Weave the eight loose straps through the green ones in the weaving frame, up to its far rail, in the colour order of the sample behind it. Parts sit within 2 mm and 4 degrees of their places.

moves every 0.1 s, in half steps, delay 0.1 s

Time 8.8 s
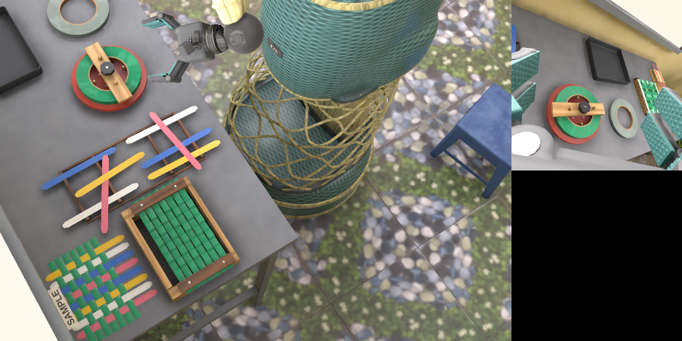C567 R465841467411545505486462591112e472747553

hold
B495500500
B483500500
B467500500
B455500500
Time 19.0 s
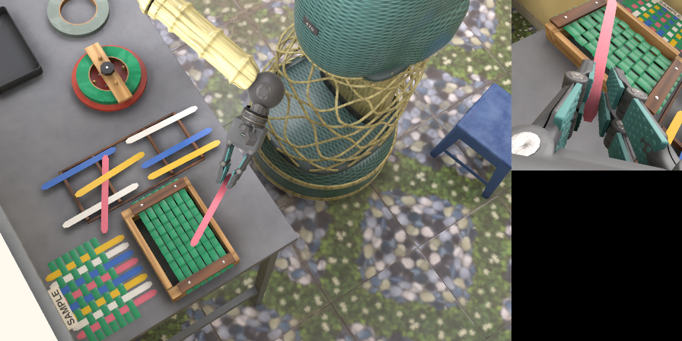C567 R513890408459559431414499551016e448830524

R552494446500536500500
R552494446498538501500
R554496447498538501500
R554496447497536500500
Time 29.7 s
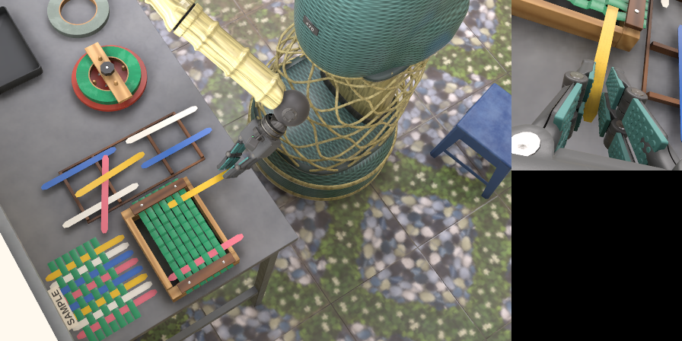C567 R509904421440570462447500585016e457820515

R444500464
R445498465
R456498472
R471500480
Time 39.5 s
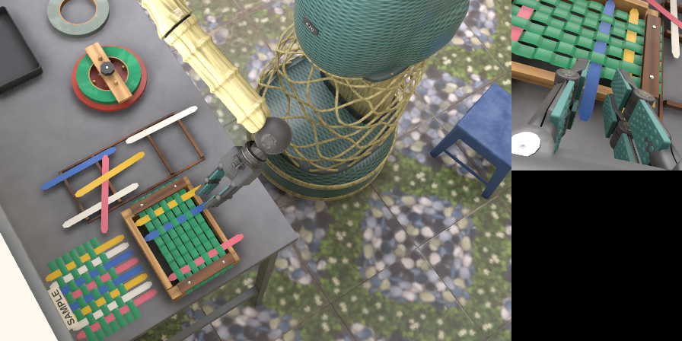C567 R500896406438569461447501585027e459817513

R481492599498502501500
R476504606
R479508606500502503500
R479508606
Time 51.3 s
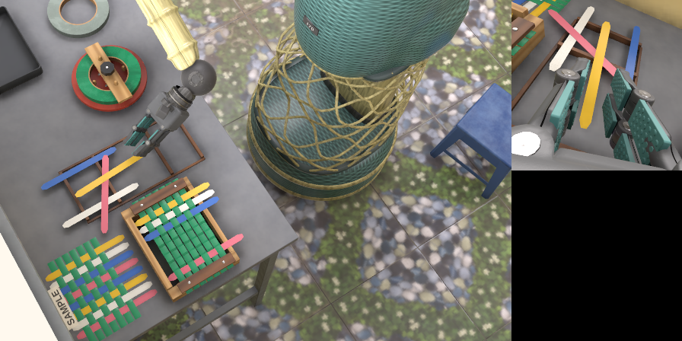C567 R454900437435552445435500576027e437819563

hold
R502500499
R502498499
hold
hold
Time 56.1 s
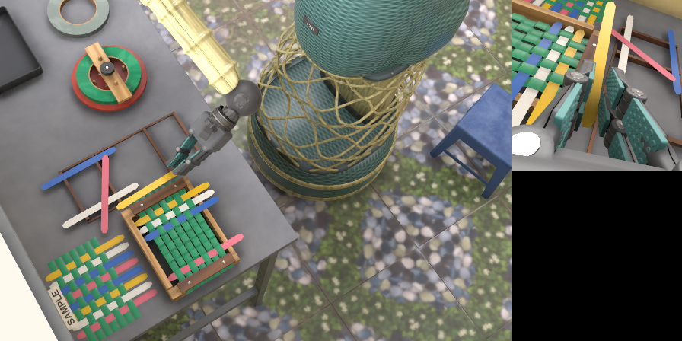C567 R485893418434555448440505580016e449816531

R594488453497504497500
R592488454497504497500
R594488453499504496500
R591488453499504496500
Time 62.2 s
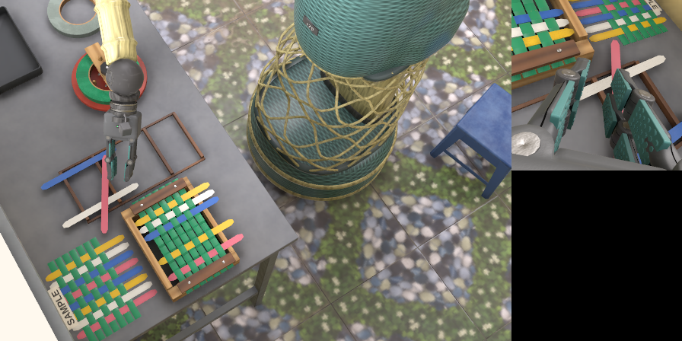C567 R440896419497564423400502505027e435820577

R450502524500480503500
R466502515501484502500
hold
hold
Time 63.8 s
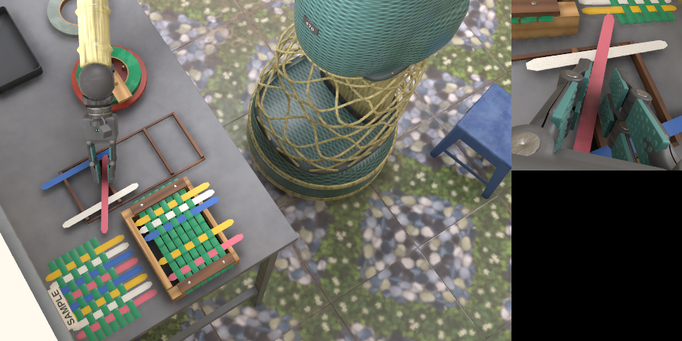C567 R433907420504564423400500495016e431832578

hold
hold
R500470500
R504442499
R523438496500508503500
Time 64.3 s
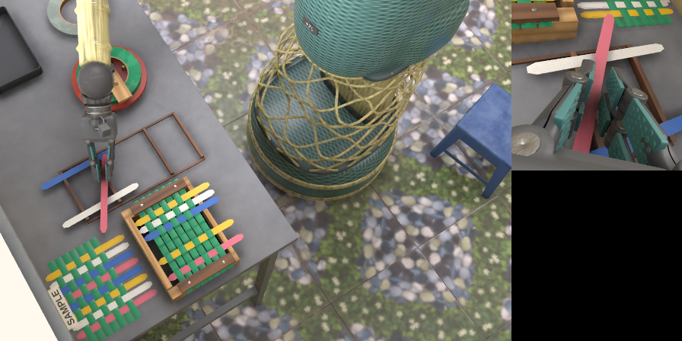C567 R433899420503564423400500496016e432829579

R543454493500516503500
R555464488500520500500e529418473
R556478489500520500500e515464480
R553492492500520500500
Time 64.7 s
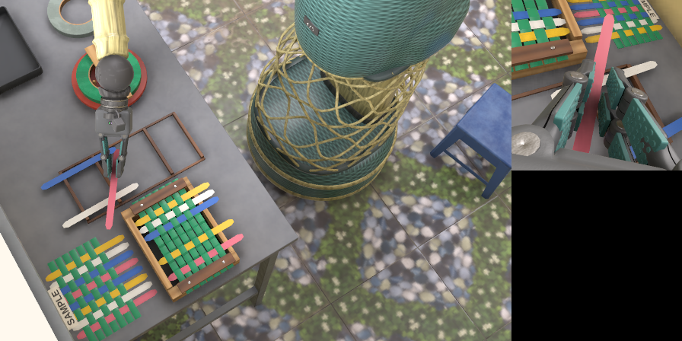C567 R444893418493564423400499508016e437814574

R554494489498520501500
R568494485498526501500
R587494482497532500500
R597492482496536501500
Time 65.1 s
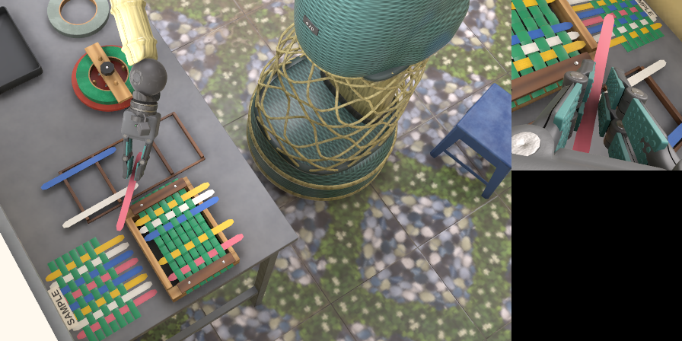C567 R458892415479563425404499526016e436819568

R602492482497538503500
R604490481497538503500
R604492481498538501500
R602494482498538501500
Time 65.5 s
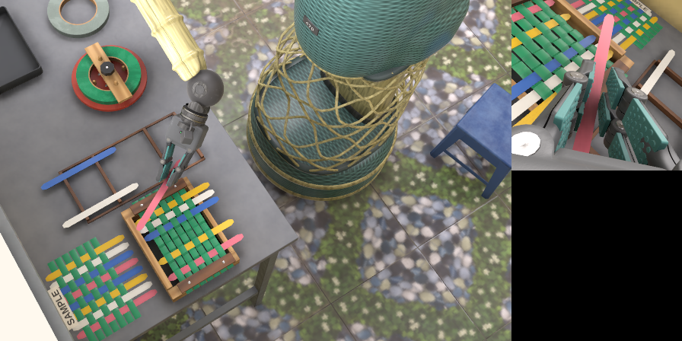C567 R480890411458561432415499552016e441818546

R605494482498540501500
R604492481498540501500
R604492481498538501500
R600494482498536501500
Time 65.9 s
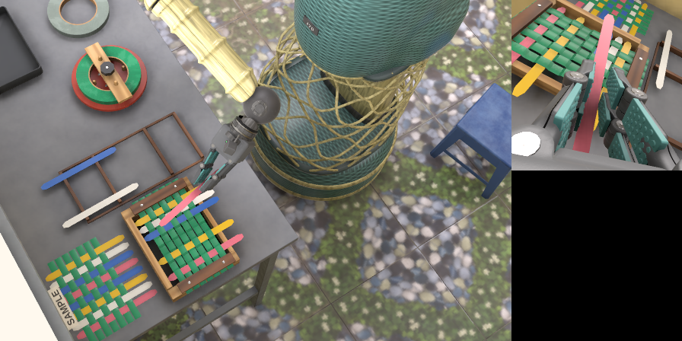C567 R502888408441559445433500574016e456815519

R589496485498534501500
R566496489498524501500
R530498496
R506500501500502500500
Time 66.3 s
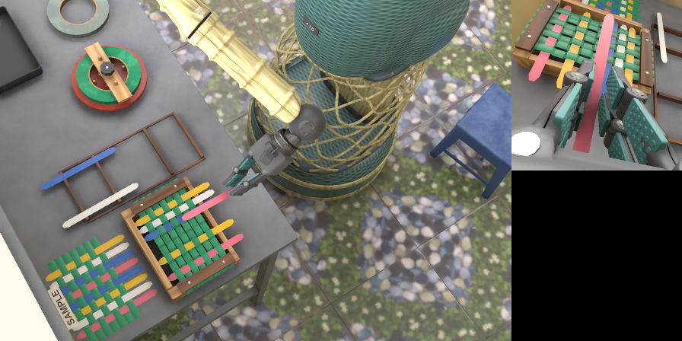C567 R516888405431558456447501585016e468814503

hold
hold
hold
R522516513505500493500
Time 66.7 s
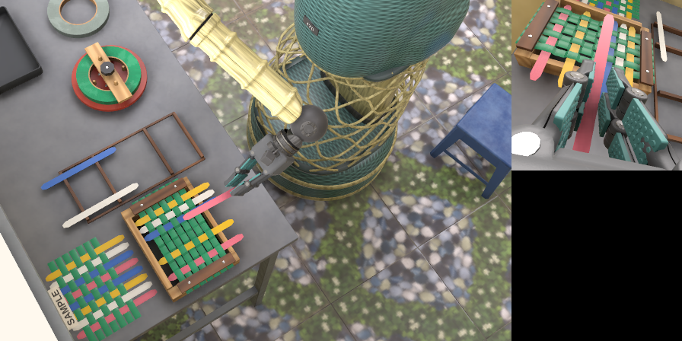C567 R516888405432558456446501584016e468814503

R544534528508502488500
R558544535510502487500
R557546533511500488500
R539546525509500489500
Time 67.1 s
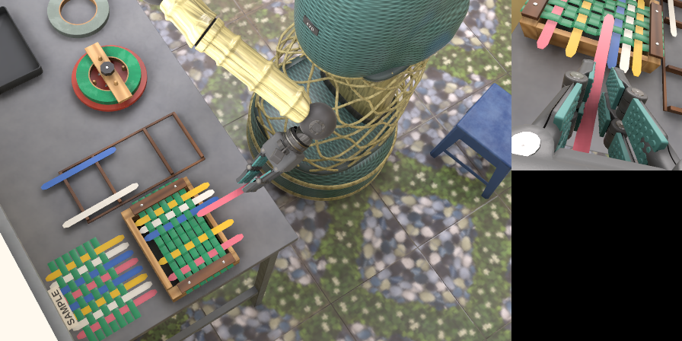C567 R527896412437567460447500585016e469820499

R519542513
R505528503
R500514500
R493504495
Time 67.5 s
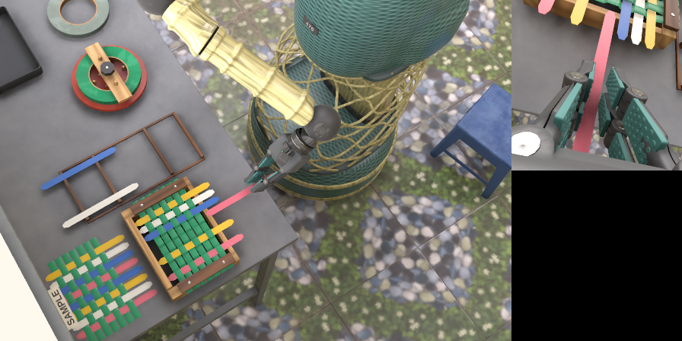C567 R529903413438569462447499585016e470824498

R487500490
R476500484
R465498480
R454498473
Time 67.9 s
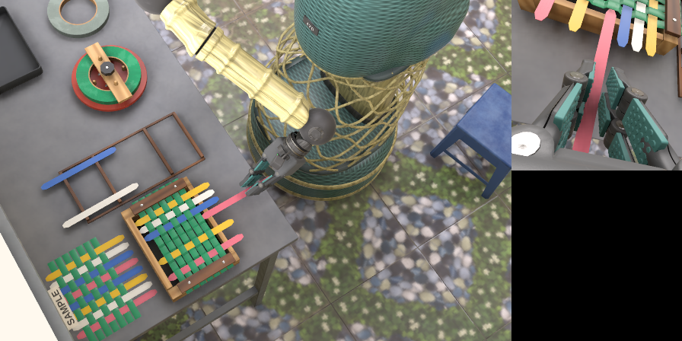C567 R524903410438569462447499585016e468824499

R447500468
R445500465
R448500465
R460500474
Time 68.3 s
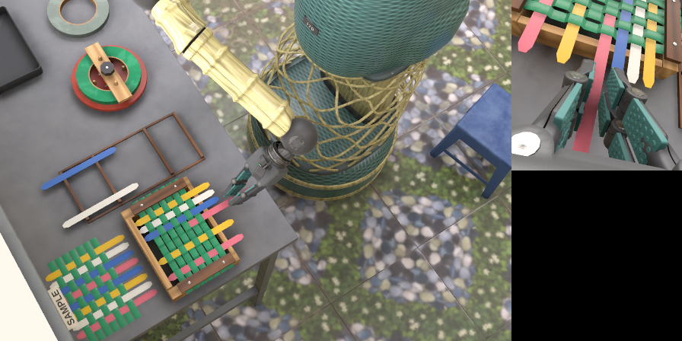C567 R511903402438569462447499585016e465825502

R473500483
R486500493
hold
R502500499
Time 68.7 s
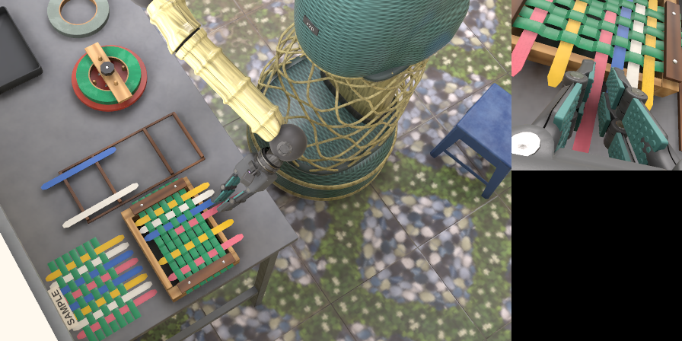C567 R509903401438569462447500585016e463825503

R502498499
hold
hold
R500500500500500500510
R500500500500500500509
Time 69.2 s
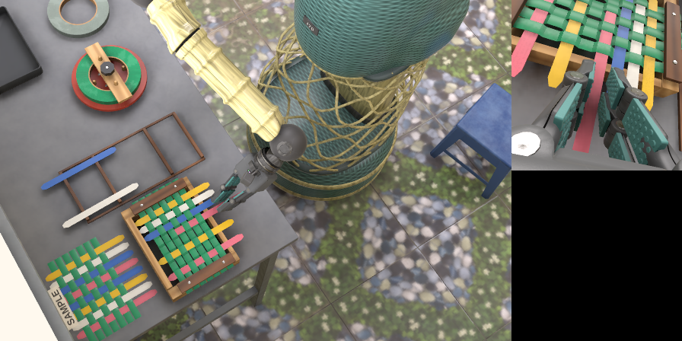C567 R509903401438569462447500585016e464825503

hold
hold
R516502510
R542504525
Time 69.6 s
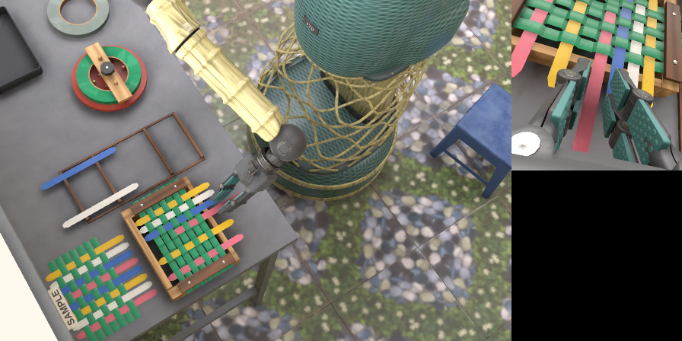C567 R510903401439569462447500585025e464825503

R560504538498500501500
R564504543
R552506535
R532504520
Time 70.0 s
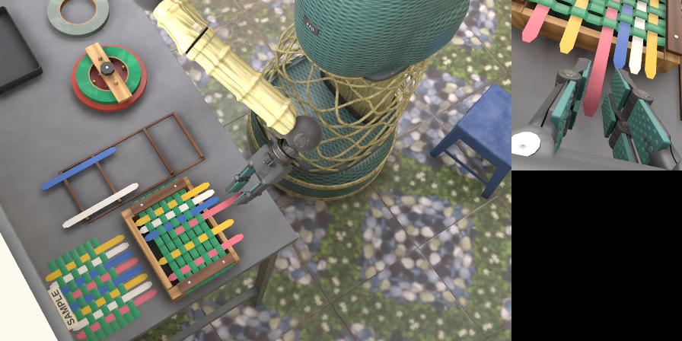C567 R521904409438568461447500585025e467825500

R515500508
hold
R501500502
R500500500500500500475
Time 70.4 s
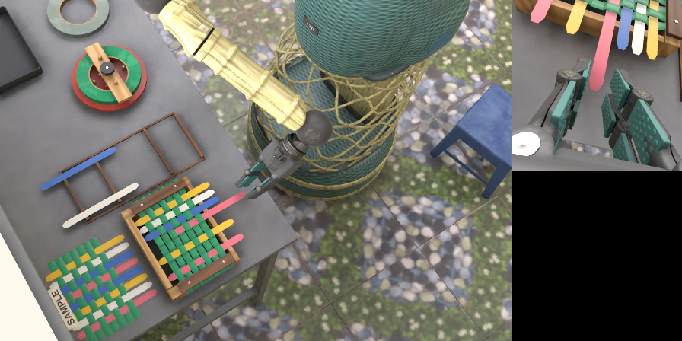C567 R524904411438569462447500585025e468824499

hold
R500500500
hold
R497500500
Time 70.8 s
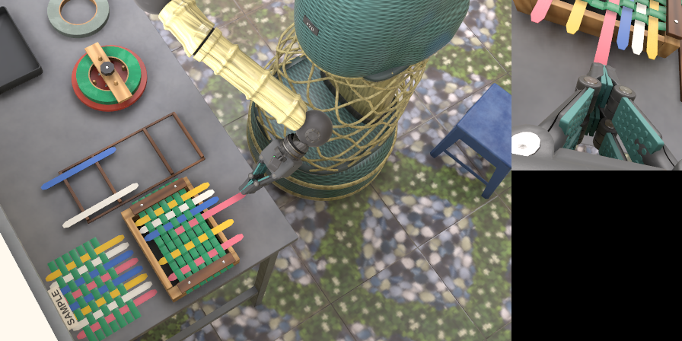C567 R524904411438569462447500585000e468824499

R484500490
R468500480
R460500474
R457500473
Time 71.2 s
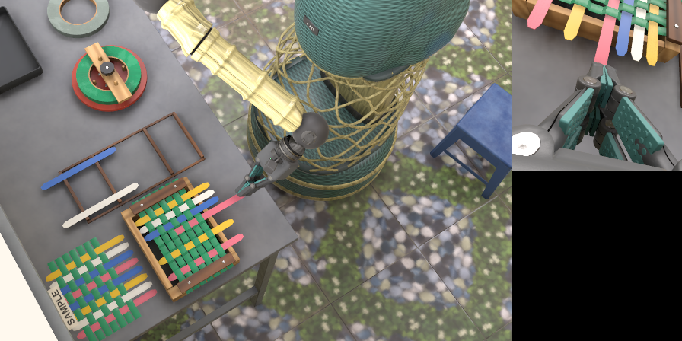C567 R520904408438569462447500585000e466825501

R458502472
R457502473
R466504479
R473504483
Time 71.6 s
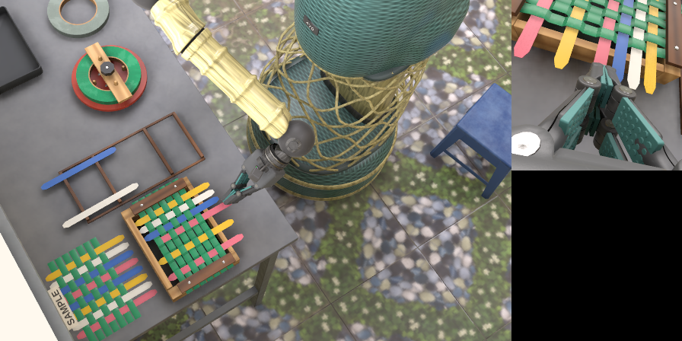C567 R511904402438569462447500585000e464825503

R483504488
R487504490
hold
hold
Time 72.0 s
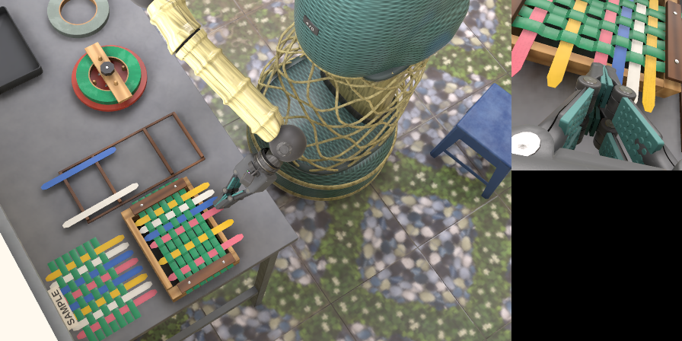C567 R508904400438569462447500585000e463826503

hold
R495468504498500501521
R485438510
R452446517498500501500
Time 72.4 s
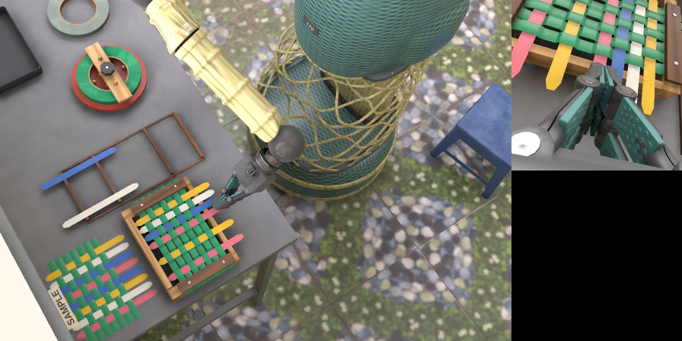C567 R506897401438568461447500585027e463822506

R414480522498500504500
R393504524498498504500
R393506524497498505500
R396504525
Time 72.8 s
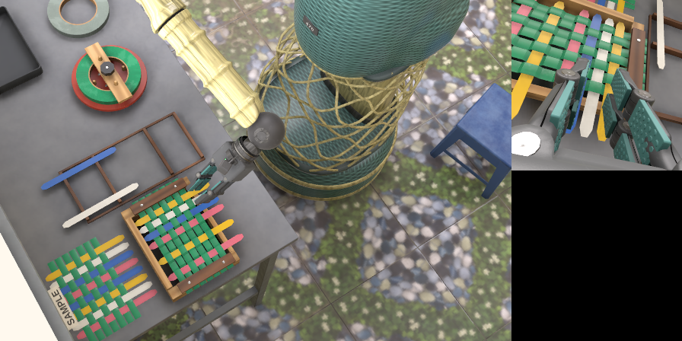C567 R486895406436565459446500584027e453820520

R394506523498500504500
R391508523497500505500e460514567
R394506523497498505500e463518565
R404506523498498504500
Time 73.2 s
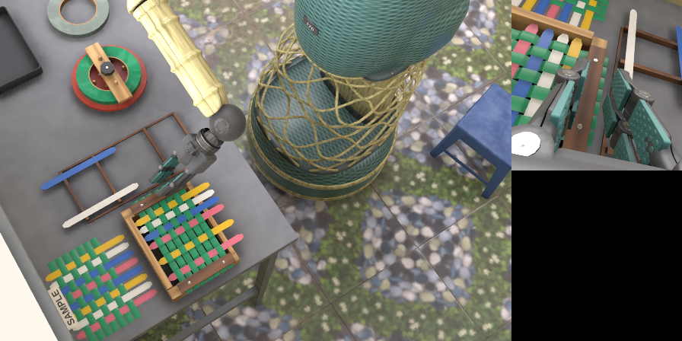C567 R466897410434563458446500584027e445823534

R417504520498500504500
R452502511
R484502503
R502500499
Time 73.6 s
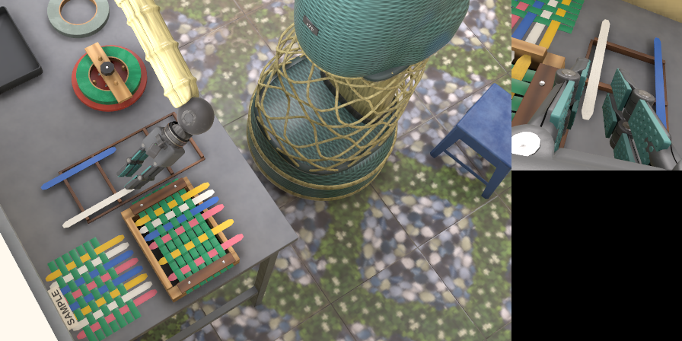C567 R451897414433561457446500584027e441824541

hold
R500504500
R496526498
R491548495
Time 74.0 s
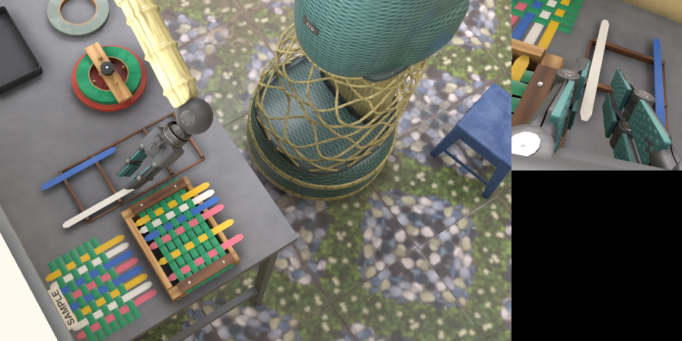C567 R451899414433561457446499584027e441825541

R489552493
R492540496
R497522500
hold
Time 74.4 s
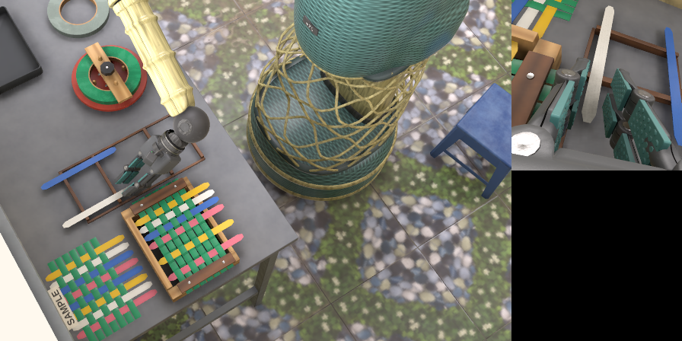C567 R449908413433561458446499584027e440830539

hold
R503498500500500500486
hold
R500500500
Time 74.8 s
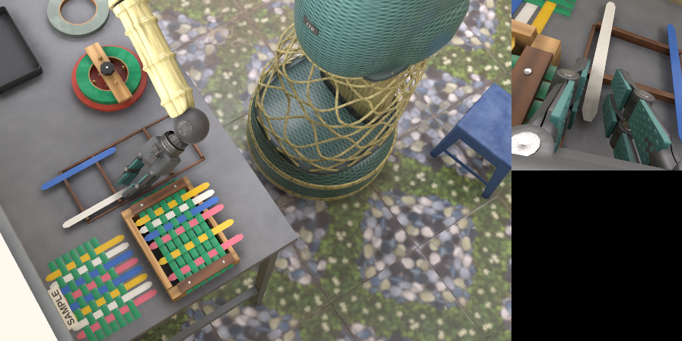C567 R449908413433561457446499584021e440830539

hold
hold
hold
R502472499
R506446498
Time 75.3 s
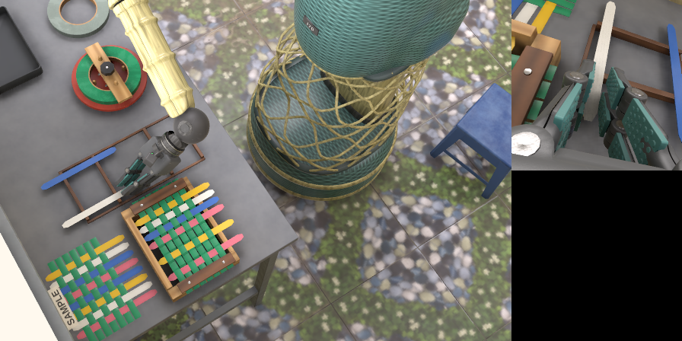C567 R449907413433561457446499584016e441829539

R529434494498500501500
R555442488
R577460480
R593480477500500503500
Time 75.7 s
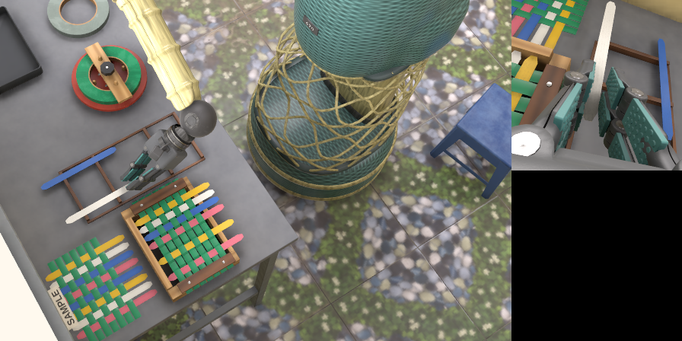C567 R459895410433560457446500584016e444822536

R602490475
R602490475497500503500
R599492475
R600492476500502503500
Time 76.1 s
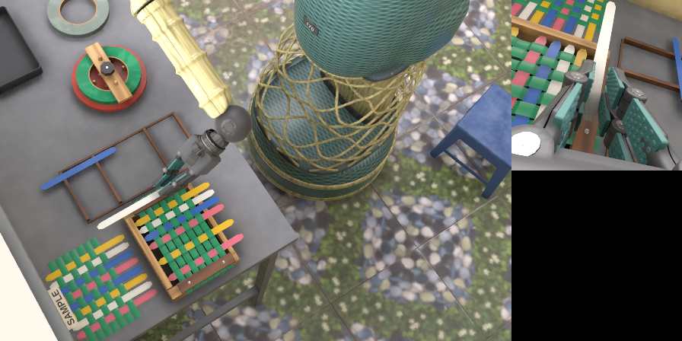C567 R481893405432558456446500584016e452820521

R600492476500502503500
R600490476498500504500
R600490476
R600492476498500501500
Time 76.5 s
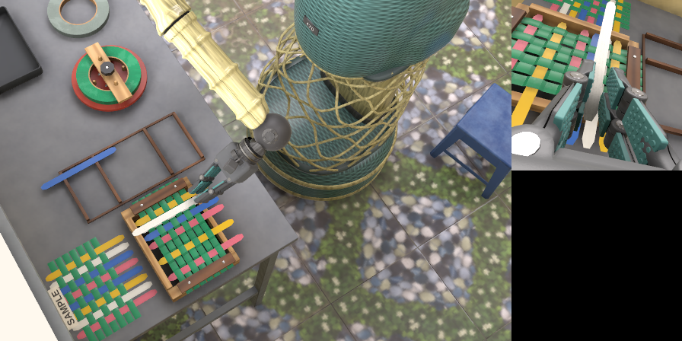C567 R503891400430556456446499584016e464818506

R600492473498500501500
R599492475497500503500
R591492478
R578494481498500501500
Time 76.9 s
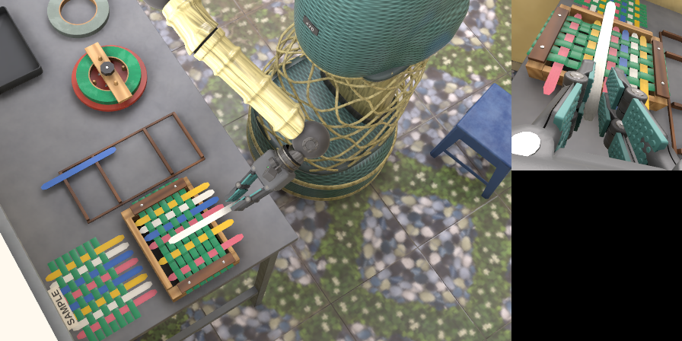C567 R524889395429555456447500585016e477818493

R546496490498500501500
hold
hold
hold
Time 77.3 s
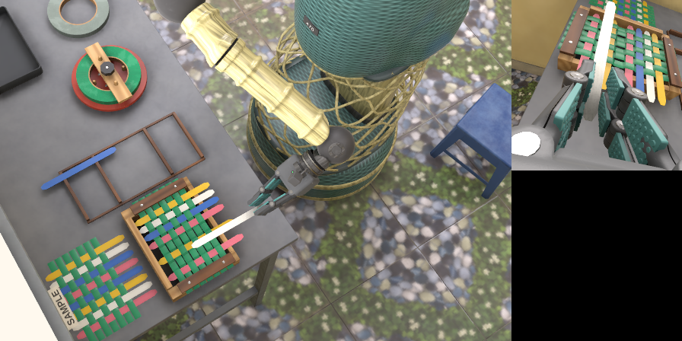C567 R530889393429554455447500585016e481818490

R530516517503500495500
R559532537507502489500
R573540546508502485500
R570542546508502485500
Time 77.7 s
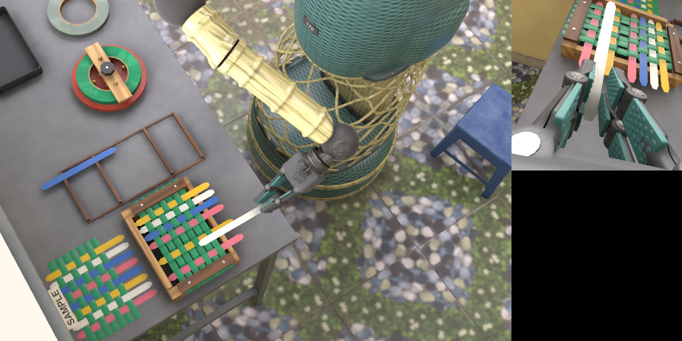C567 R539894400433561458447501585016e482822487

R551546533507500489500
R528546518503500495500
R508532506
R500516500
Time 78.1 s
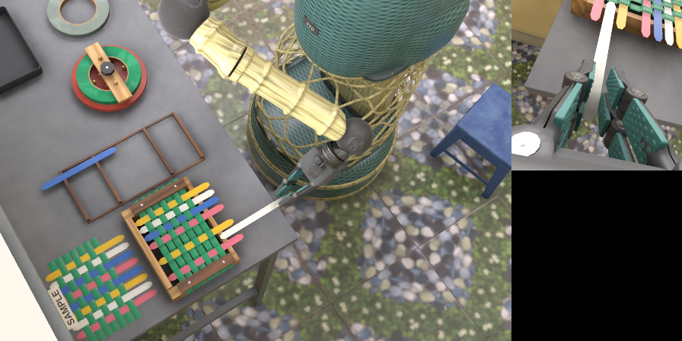C567 R547903404436565460448501585016e484828483

R493504495
R488500492
R474498485
R464498478
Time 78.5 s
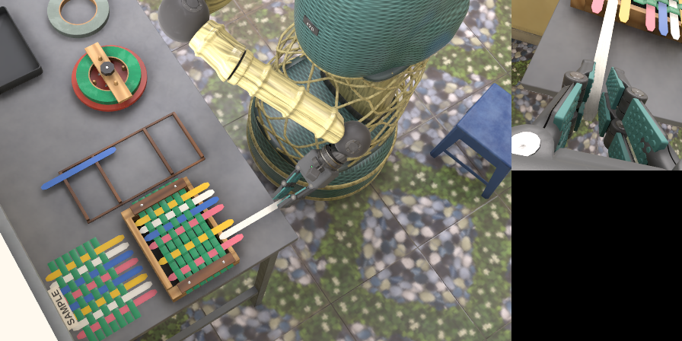C567 R545904403436565460448501585016e483829484

R452500470
R444500464
R441500461
R441500463
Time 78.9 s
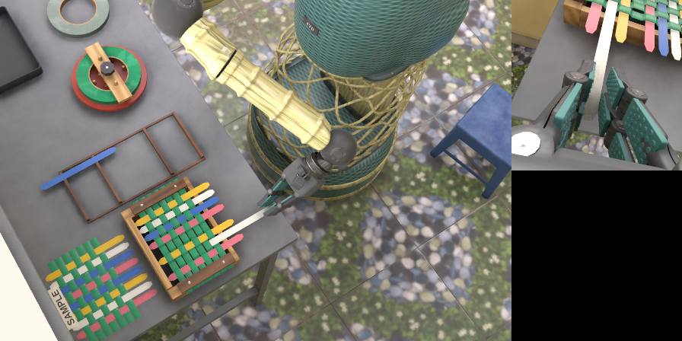C567 R532904395436565460448501585016e478829488

R441500463500500500500
R444500464
R456500472
R472500482
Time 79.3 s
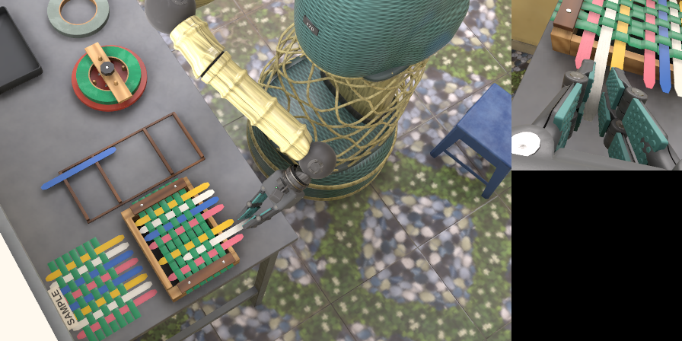C567 R521904388436566460448500585016e475830490

R486500493
R496500498
hold
hold
